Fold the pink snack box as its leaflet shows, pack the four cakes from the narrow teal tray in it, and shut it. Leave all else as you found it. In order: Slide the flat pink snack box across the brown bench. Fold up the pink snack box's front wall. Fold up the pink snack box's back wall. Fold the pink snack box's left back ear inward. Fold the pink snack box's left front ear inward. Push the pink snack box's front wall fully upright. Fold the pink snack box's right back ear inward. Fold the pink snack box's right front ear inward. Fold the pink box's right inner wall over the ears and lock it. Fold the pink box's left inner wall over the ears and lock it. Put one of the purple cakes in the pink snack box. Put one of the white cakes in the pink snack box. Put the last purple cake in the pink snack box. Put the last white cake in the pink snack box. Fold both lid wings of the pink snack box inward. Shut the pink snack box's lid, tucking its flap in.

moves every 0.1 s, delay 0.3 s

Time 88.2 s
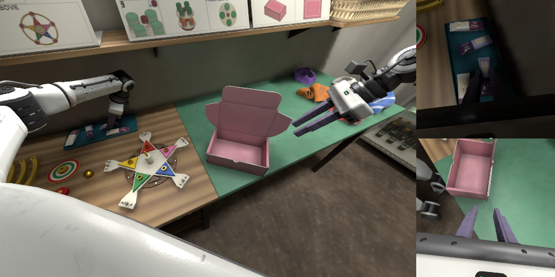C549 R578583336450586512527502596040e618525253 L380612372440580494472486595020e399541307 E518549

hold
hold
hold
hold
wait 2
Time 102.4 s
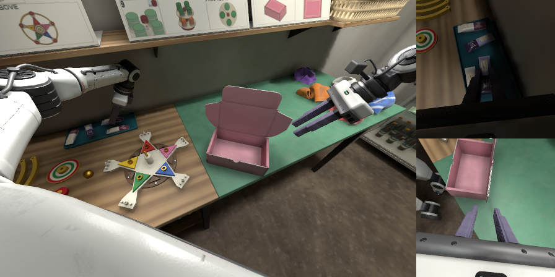C549 R578583336450586512528502596040e618524253 L386606374442580485471496596019e408535313 E518549

Re500499499 L516494472499516500500e470489479
L520494466499519500500
L523492462499522500500
L528490462498525500500
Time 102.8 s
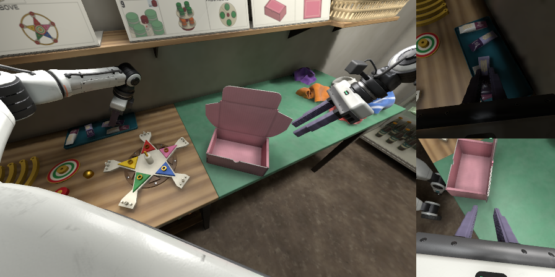C549 R578583336450586512527502596040e618525253 L390605367440580494485496599019e397532306 E518549

L533488464498527500500
L540485471499529500500
L545484478498530500500
L550488488498531500500e504495504
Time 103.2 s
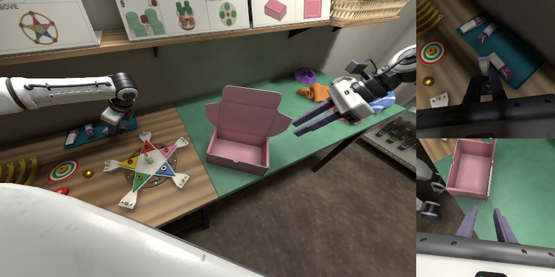C549 R578583336450586512527502596040e618524253 L401601351441579515520497598019e384529295 E518549

L553494498499531500500e510493511
L554497503499531501500e513494515
L554498505499531501500e514496515
L554499506499531500500e511496512
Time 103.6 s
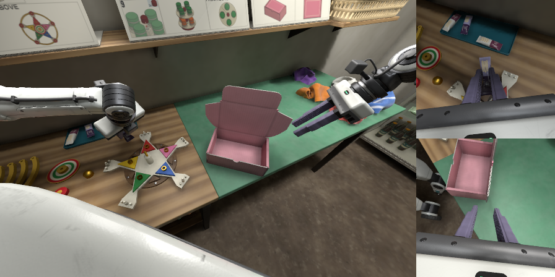C549 R578583336450586512527502596040e617524253 L420594341454580539562498579019e382529292 E518549

L554499506499531500500e511496511
L554498506500531500500e511497510
L554498505500530499500e511497509
L553499501500529499500e510497508
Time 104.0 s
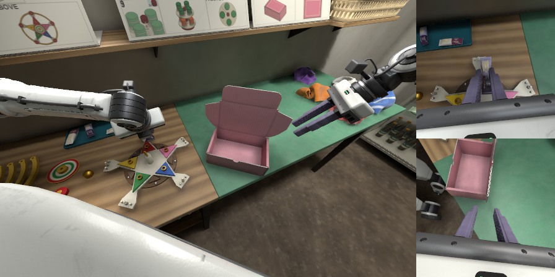C549 R578583336450586512527502596040e617524253 L444593343475580555591500541019e388526298 E518549

L553499496500527500500e516497512
L552499489500519500500e527496519
L552499486500511499500e539495524
L552499485500506500500e548496526
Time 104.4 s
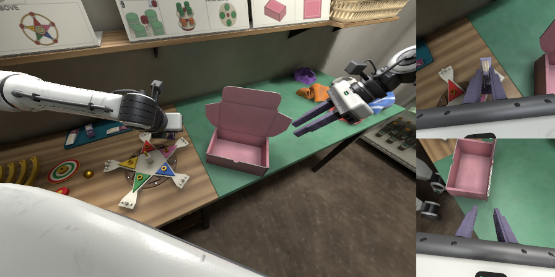C549 R578583336450586512527502596040e617524253 L469593345503580560600500496019e393524303 E518549

L552499485500504500500e552497524
L551500485e556497519
L552500486500501499500
L553500487
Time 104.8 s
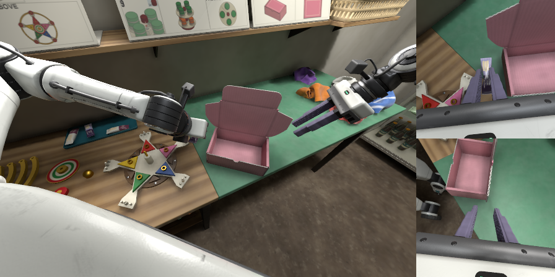C549 R578583336450586512528502596040e617524253 L492592340514580559597501475019e410522313 E518549

L552500487
L552501487e554501500
L552503488e554502495
L551507490e550507492
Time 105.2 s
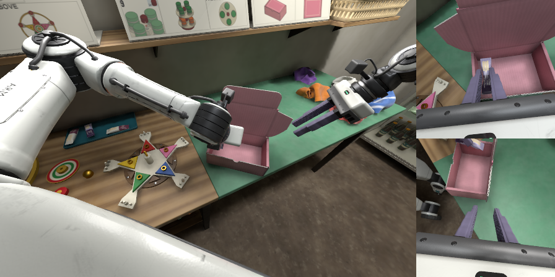C549 R578583336450586512528502596040e617524253 L515592334516580558596501473019e436522320 E518549

L544510492e541510491
L524506496e522506494
L506501500
hold
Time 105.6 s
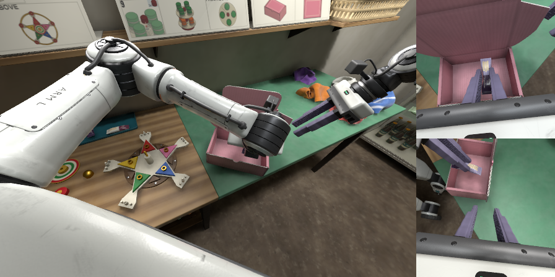C549 R578583336450586512528502596040e617524253 L539594328515580558596501474019e461525318 E518549

hold
hold
hold
L501514504
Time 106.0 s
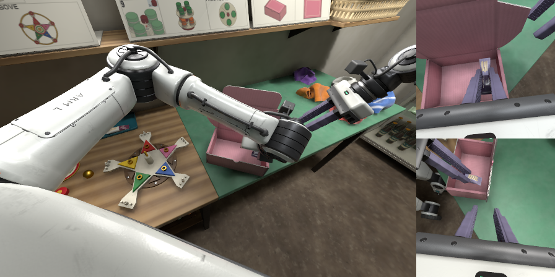C549 R578583336450586512527502596040e618524253 L545596327516580558596500473019e467526317 E518549

L503527507
L502530505
L500527501
L499522500e502511499
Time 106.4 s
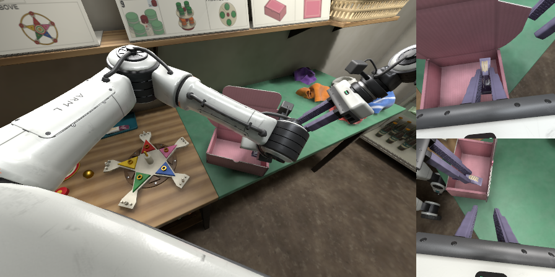C549 R578583336450586512527502596040e618524253 L545598328516580558596500473019e467528317 E518549

L500516500500500500513e502507499
L500509500e502504499
hold
hold
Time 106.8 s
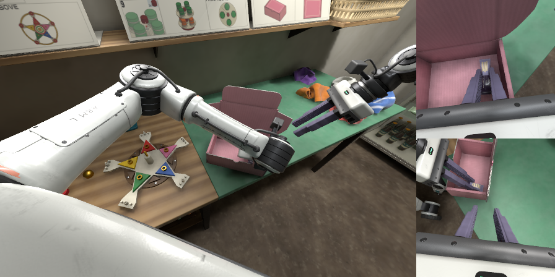C549 R578583336450586512528502596040e618524253 L546610330516580558596500473019e468535316 E518549

hold
hold
L500477499
Re500500499 L497455498500500500514e493474503
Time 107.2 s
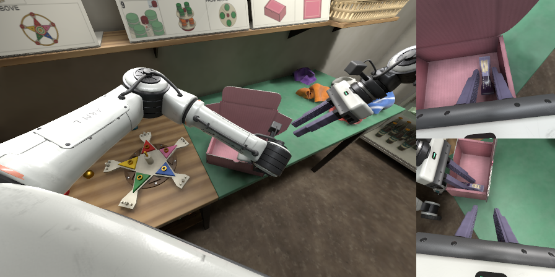C549 R578584336450586512527502596040e617524253 L546613330516580558596500473032e468536316 E518549

L484455497e483473505
L470465499e471479507
L459480505e460485508
L452493510e452492507
